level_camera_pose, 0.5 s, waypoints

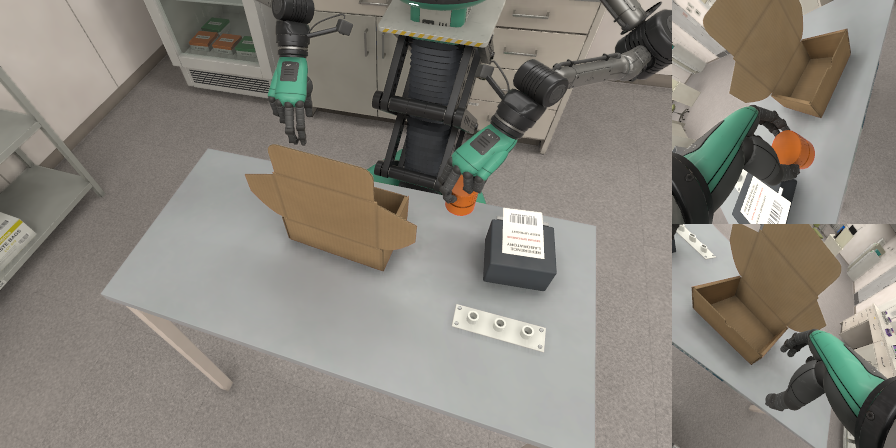R -124 579 696, 0 100 0, -19 0 -98, 72, tips 15 3 125, 24 90 126, 7 90 125, -10 40 66, -21 39 60. L 185 620 531, 1 100 1, 87 -1 49, 49, tips 15 -13 124, 25 -77 126, 5 -77 125, -10 -43 56, -22 -42 51. Base. Camera 747, -8 80 59, 100 9 0
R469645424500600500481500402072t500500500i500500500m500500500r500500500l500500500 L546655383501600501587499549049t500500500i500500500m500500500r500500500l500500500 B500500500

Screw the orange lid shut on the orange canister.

R470641423550586485486491401072m500501500 L524644399487599493569515571035t504461489i498520496m500519494r499500501
